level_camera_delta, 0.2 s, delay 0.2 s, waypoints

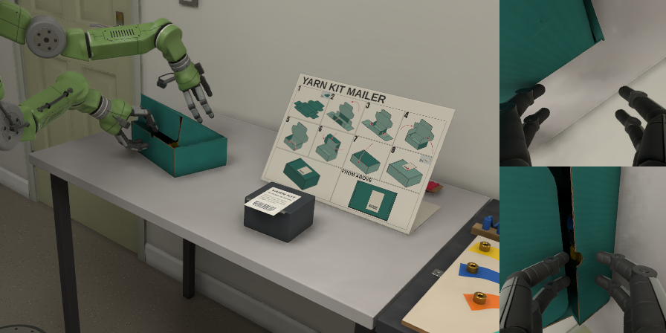R -257 564 1494, 64 60 48, -48 80 -36, 34, tips 19 -25 146, 18 25 146, -18 25 147, -18 -26 147. L -111 524 1658, 42 86 30, -11 -28 95, 98, tips 18 56 147, 18 -58 147, -18 -55 147, -18 56 147. Base. Camera 642, 2 40 92, 100 -5 0

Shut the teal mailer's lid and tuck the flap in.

R500499501500500500501t500499500i500500500m500500500r500500500 L480476483492507512486t500495500i500508500m500506500r500493500 B500500500
